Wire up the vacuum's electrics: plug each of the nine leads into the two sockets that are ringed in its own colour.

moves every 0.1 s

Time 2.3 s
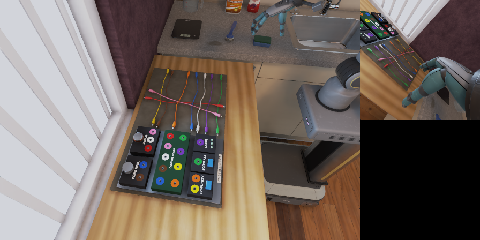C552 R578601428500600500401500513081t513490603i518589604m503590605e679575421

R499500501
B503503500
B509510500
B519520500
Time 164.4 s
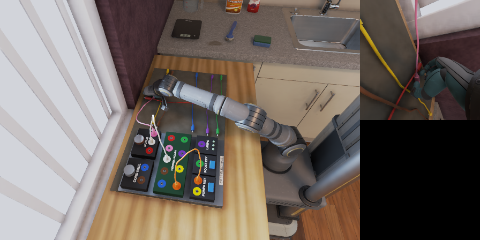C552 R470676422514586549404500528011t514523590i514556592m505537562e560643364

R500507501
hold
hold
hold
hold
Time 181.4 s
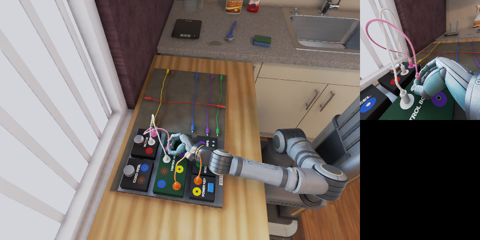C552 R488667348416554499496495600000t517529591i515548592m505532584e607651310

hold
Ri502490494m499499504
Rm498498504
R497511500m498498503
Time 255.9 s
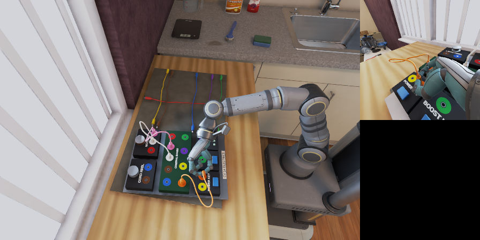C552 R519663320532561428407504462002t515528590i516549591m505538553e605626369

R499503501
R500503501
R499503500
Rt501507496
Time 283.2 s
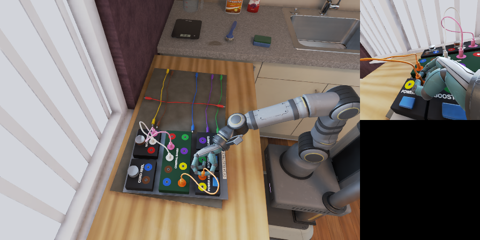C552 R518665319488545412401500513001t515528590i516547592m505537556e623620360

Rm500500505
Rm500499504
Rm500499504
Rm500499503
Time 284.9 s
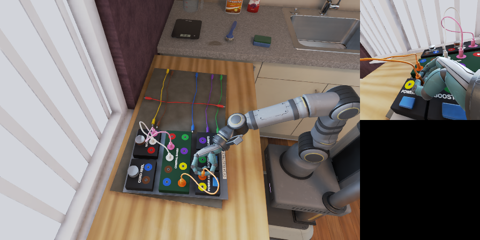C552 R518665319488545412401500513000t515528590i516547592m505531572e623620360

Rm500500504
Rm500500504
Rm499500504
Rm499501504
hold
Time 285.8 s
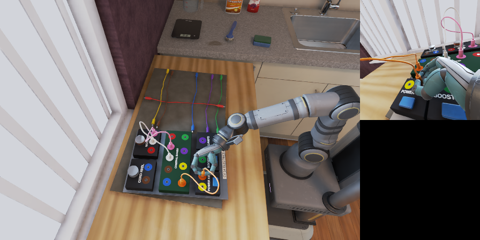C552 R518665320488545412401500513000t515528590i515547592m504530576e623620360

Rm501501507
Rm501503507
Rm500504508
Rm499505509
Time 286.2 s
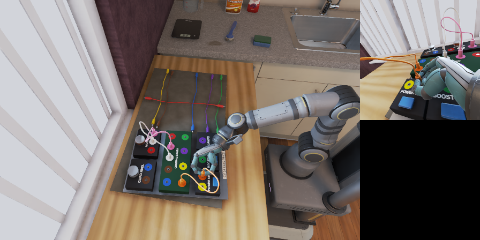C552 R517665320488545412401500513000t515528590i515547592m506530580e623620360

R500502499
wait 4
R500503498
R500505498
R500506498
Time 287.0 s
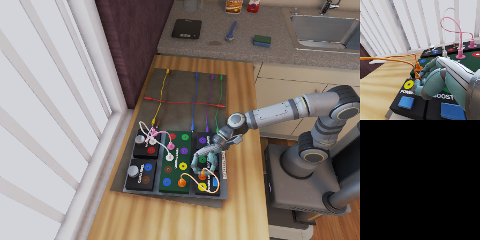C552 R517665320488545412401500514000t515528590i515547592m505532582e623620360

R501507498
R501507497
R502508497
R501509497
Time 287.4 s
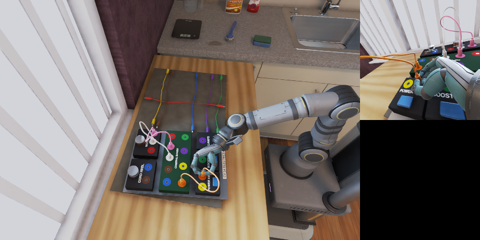C552 R518666320488545412401500514000t516528590i515547592m505532583e623620360

R501510497
R501510497
R501510497
R501511496
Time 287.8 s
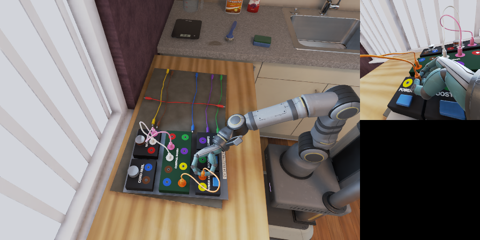C552 R518666320488545412401499513000t517528590i515547592m505532583e623620361

R501512497m499498503
Rm499496502
Ri502489493m498495502
hold
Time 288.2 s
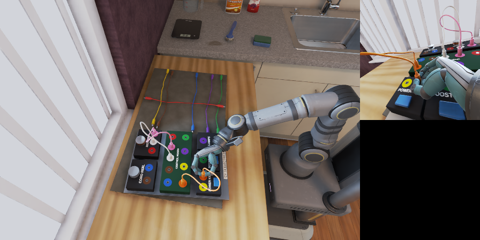C552 R518667320488546412401499513000t518528590i517546592m504529584e622620361

Rm500499504
Rm501501506
hold
hold
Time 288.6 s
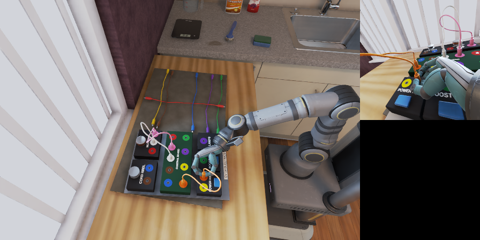C552 R518667320488546412401499513000t518527591i518546592m504528585e623620361

hold
hold
hold
hold
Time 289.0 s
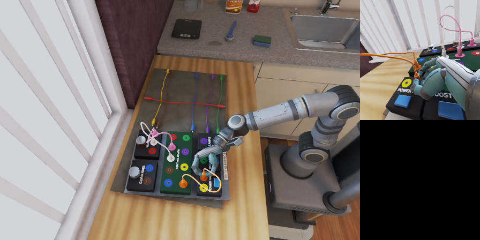C552 R518667320488546412401499513000t518527591i518546592m504528586e623620360

hold
hold
hold
R500511497
hold
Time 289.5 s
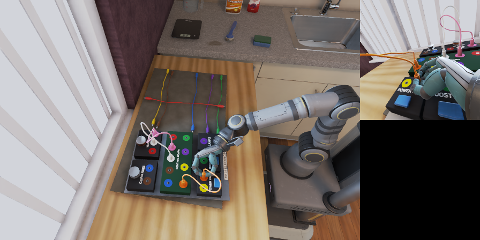C552 R518667320488546412401499513000t518527591i518546592m504528586e623620360

R501512497
R501513497
R501514497
R500515497
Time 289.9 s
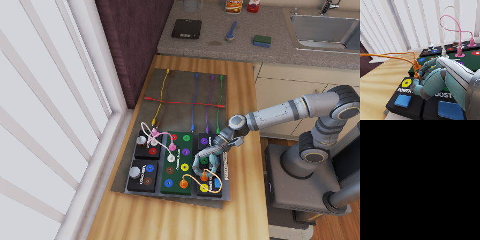C552 R519667320488546412401499513000t518527591i518546592m504528586e623620360

R500516497m500507505
R499517497m500510507
Rm500511508
Rm499513512
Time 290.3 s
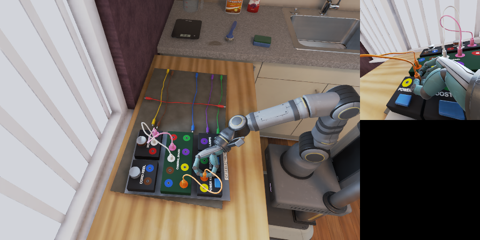C552 R519667319487546412401498513000t518528590i518546592m505530584e623620360

hold
Rm498512511
R499518498
hold
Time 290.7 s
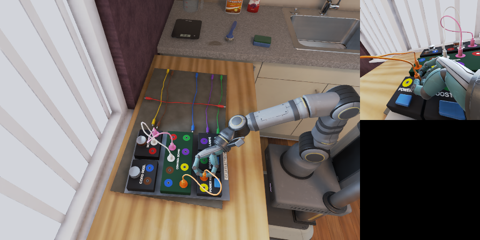C552 R519667319487546412401498513000t517528590i518546592m506531584e623620360

R499518498
hold
hold
hold
hold
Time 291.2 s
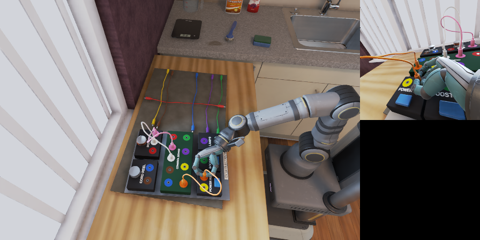C552 R519667320487547412401498513000t517528590i518546592m506531584e623620360

hold
hold
hold
hold
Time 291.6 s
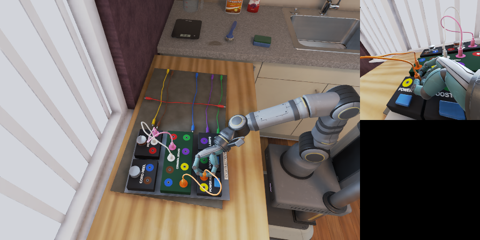C552 R519667320487547412401498513000t517528590i518546592m506531584e623620360

hold
hold
hold
hold
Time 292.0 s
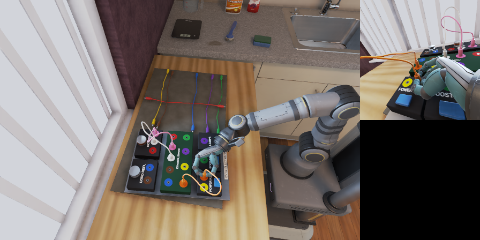C552 R519667320487547412401498513000t517528590i518546592m506531584e623620360

hold
hold
hold
hold
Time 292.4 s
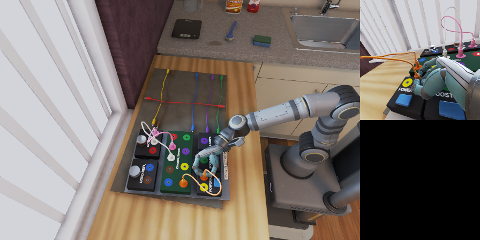C552 R519667320487547412401498513000t517528590i518546592m506531584e623620360

hold
hold
hold
hold
hold
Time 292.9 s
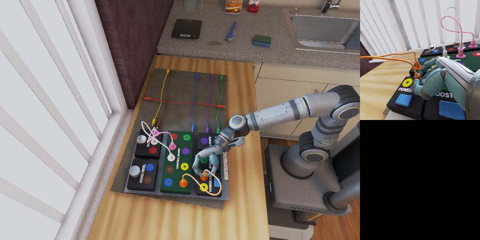C552 R519667320487547412401498513000t517528591i518546592m506530584e623620360

hold
hold
hold
hold
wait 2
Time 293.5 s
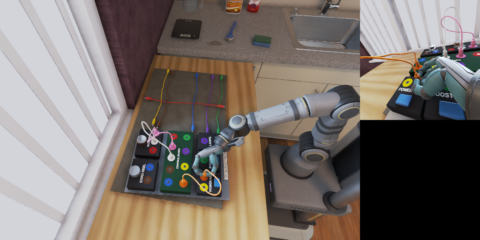C552 R519666320487547413401498513000t517528591i518546592m506530584e623620360

hold
hold
hold
hold
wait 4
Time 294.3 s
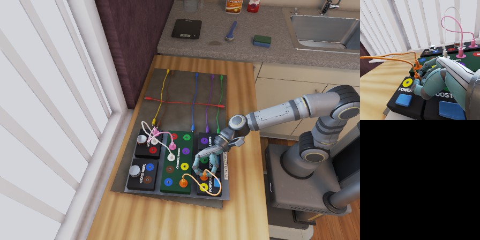C552 R519666320487547413401498513000t517528591i518546592m506530584e623620360

hold
hold
hold
hold
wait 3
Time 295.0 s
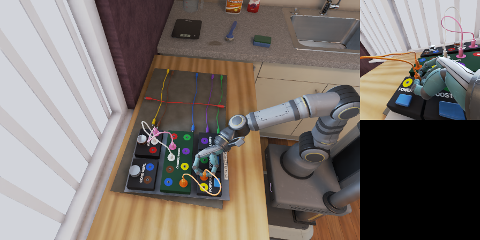C552 R519666320487547413401497513000t517528591i518546592m506530584e623620360

hold
hold
hold
hold
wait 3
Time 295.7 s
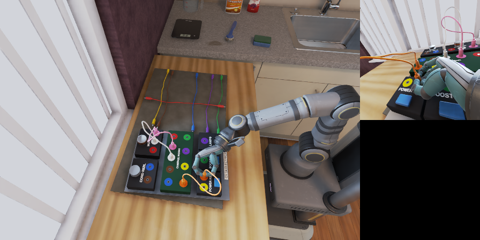C552 R519666320487547413401497513000t517528591i518546592m506530584e623620360

hold
hold
hold
hold
hold
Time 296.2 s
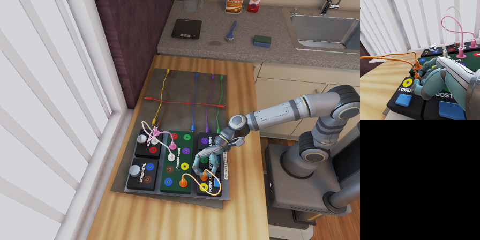C552 R519666320487547413401498513000t517528591i518546592m506530584e623620360

hold
hold
hold
hold
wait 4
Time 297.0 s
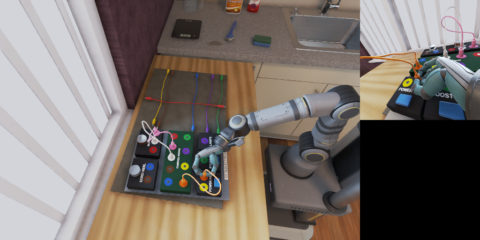C552 R519666320487547413401498513000t517528591i518546592m506530584e623620360

hold
hold
hold
hold
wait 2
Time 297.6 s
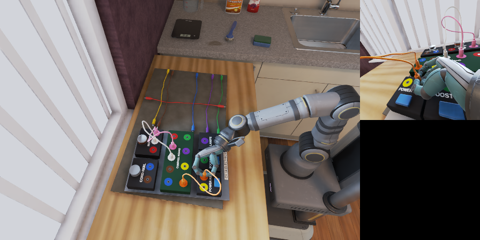C552 R519666320487547413401498513000t517528591i518546592m506530584e623620360

hold
hold
hold
hold
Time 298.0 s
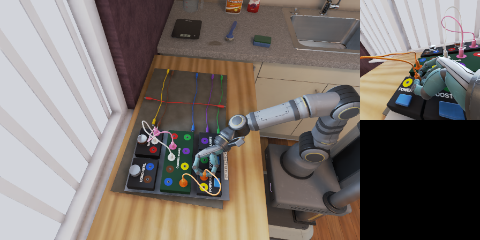C552 R519666320487547413401498513000t517528591i518546592m506530584e623620360

hold
hold
hold
hold
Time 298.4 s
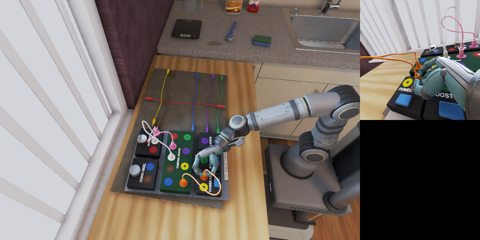C552 R519666320487547413401498513000t517528591i518546592m506530584e623620360

hold
hold
hold
hold
hold
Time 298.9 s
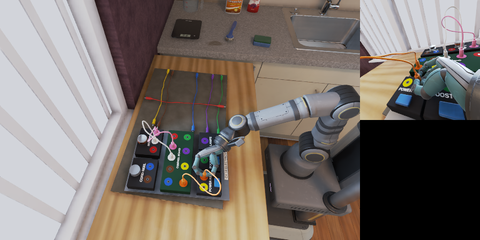C552 R519666320487547413401498513000t517528591i518546592m506530584e623620360

hold
hold
hold
hold
hold
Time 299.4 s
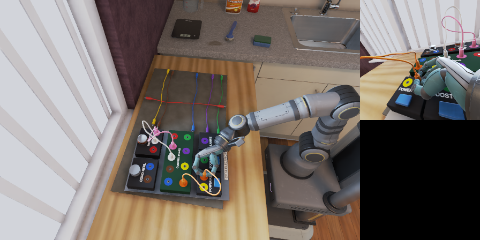C552 R519666320487547413401498513000t517528591i518546592m506530584e623620360

hold
hold
hold
hold
hold
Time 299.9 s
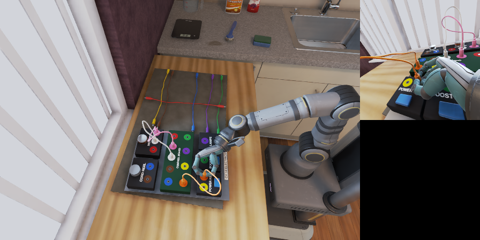C552 R519666320487547413401498513000t517528591i518546592m506530584e623620360

R499514497t499506497i500495497m500501501
R499510498t501500500i500499500m500501500
R500505499t500499500i500501500
R500501499t500499500i500502500
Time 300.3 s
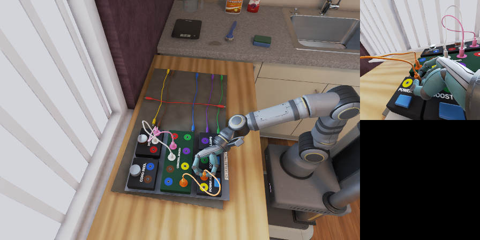C552 R518667320488547413401499513000t518526591i518547593m506530581e623620360

Rt499499500i500503500m500502502
R500501499t499498500i500503500
Rt498498500i499505500m500502493
R500501500i498503499m499503489
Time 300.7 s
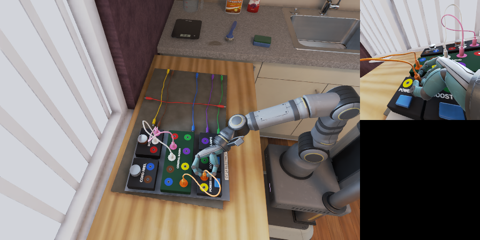C552 R519666320488546412401500513004t517524591i518550593m506531581e624620360

Rt498501500m499503489
Rt499503500m499503491
R500498501t499502500i499501500m500501495
R501495501i499501500m500502495
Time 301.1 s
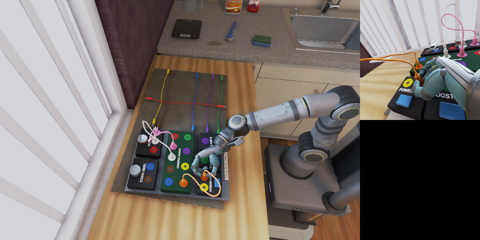C552 R519666319488545412401500513006t515525591i516552592m505534568e624620360

R501493502
R501491503m500501497
R501491503m500501498
R501491501
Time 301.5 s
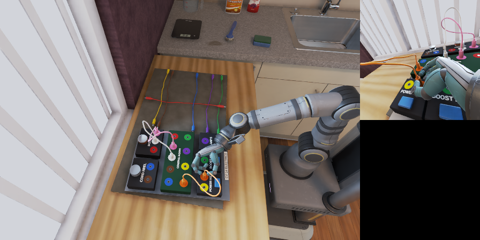C552 R519664320488545412401500513006t515525591i515553592m505536564e625620360

R501493500m500501499
hold
hold
hold
